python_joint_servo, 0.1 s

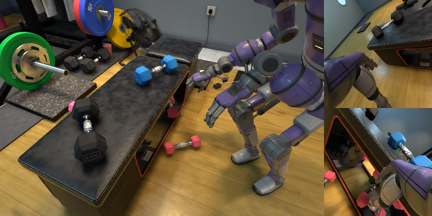R joints -6 9 21 93 19 -5 -1, 227 -415 359, 14 -19 -97, 93 -31 20, 41, tips 15 19 124, 21 75 125, 4 74 125, -12 76 122. L joints 28 4 -49 130 -32 -91 38, 355 -10 559, -1 0 -100, -100 0 1, 96, tips 15 12 123, 21 -106 124, 4 -106 125, -13 -107 122. Torso joints 188. Camera 737 395 1052, -27 -70 -66, -94 35 0
right.servo_j([-0.109, 0.164, 0.371, 1.629, 0.327, -0.079, -0.019])
right.gripper.move(0.041)
right.move_thumb(0.015, 0.019, 0.124)
right.move_index(0.021, 0.075, 0.125)
right.move_middle(0.004, 0.074, 0.125)
right.move_ring(-0.012, 0.076, 0.122)
left.servo_j([0.490, 0.078, -0.847, 2.273, -0.564, -1.586, 0.668])
left.gripper.move(0.096)
left.move_thumb(0.015, 0.012, 0.123)
left.move_index(0.021, -0.106, 0.124)
left.move_middle(0.004, -0.106, 0.125)
left.move_ring(-0.013, -0.107, 0.122)
torso.move(0.188)

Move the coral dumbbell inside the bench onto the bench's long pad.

right.servo_j([-0.112, 0.163, 0.375, 1.647, 0.353, -0.072, -0.037])
right.move_thumb(0.015, 0.018, 0.125)
right.move_index(0.021, 0.075, 0.126)
right.move_middle(0.004, 0.075, 0.125)
left.servo_j([0.497, 0.078, -0.860, 2.296, -0.582, -1.599, 0.663])
torso.move(0.165)
